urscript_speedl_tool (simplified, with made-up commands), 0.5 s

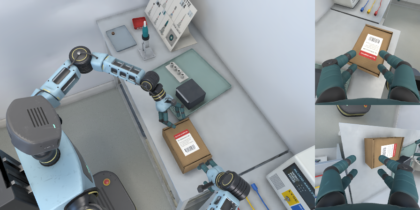R 196 997 275, -21 88 42, -38 -47 80, 49, tips 19 -33 131, 19 32 131, -19 33 131, -19 -33 131. L 81 1000 518, 52 73 -44, -67 3 -74, 50, tips 19 33 131, 19 -33 131, -19 -33 131, -19 33 131. Base. Camera 1174, 0 86 51, 100 0 0

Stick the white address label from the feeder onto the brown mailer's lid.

right: speedl(in_tool([0.000, 0.000, 0.000, 0.00, 0.00, 0.00]), a=5)
right: rq_move(142)
right: set_thumb([0.000, 0.000, 0.000])
right: set_index([0.000, 0.000, 0.000])
right: set_middle([0.000, 0.000, 0.000])
right: set_ring([0.000, 0.000, 0.000])
left: speedl(in_tool([-0.004, -0.002, -0.003, 0.00, 0.00, 0.00]), a=5)
left: rq_move(142)
left: set_thumb([0.000, 0.000, 0.000])
left: set_index([0.000, 0.000, 0.000])
left: set_middle([0.000, 0.000, 0.000])
left: set_ring([0.000, 0.000, 0.000])
set_base([0.000, 0.000, 0.000])
